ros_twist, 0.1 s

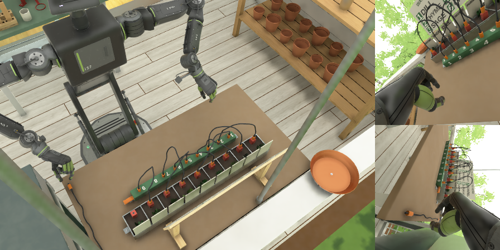R 408 -350 896, 68 -27 -68, 40 92 3, 12, tips 15 27 125, 16 66 125, 7 43 74, -10 40 66, -21 39 60. L 409 398 921, 8 12 -99, -96 -25 -11, 12, tips 15 -27 124, 15 -66 125, 6 -43 74, -10 -40 66, -21 -39 59. Base. Camera 1132 -247 2206, -43 31 -85, 56 83 3

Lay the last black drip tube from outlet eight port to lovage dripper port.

right_twist: {linear: {x: -0.036, y: -0.026, z: -0.104}, angular: {x: -0.12, y: -0.09, z: 0.12}}
right_gripper: {position: 0.012}
right_thumb: {thumb_x: 0.000, thumb_y: 0.000, thumb_z: 0.000}
right_index: {index_x: 0.000, index_y: 0.000, index_z: 0.000}
right_middle: {middle_x: 0.000, middle_y: 0.000, middle_z: 0.000}
right_ring: {ring_x: 0.000, ring_y: 0.000, ring_z: 0.000}
right_little: {little_x: 0.000, little_y: 0.000, little_z: 0.000}
left_twist: {linear: {x: -0.017, y: 0.058, z: -0.001}, angular: {x: 0.06, y: 0.02, z: -0.01}}
left_gripper: {position: 0.013}
left_thumb: {thumb_x: 0.000, thumb_y: 0.000, thumb_z: 0.000}
left_index: {index_x: 0.000, index_y: 0.000, index_z: 0.000}
left_middle: {middle_x: 0.000, middle_y: 0.000, middle_z: 0.000}
left_ring: {ring_x: 0.000, ring_y: 0.000, ring_z: 0.000}
left_little: {little_x: 0.000, little_y: 0.000, little_z: 0.000}
cmd_vel: {linear: {x: 0.000, y: 0.000}, angular: {z: 0.00}}
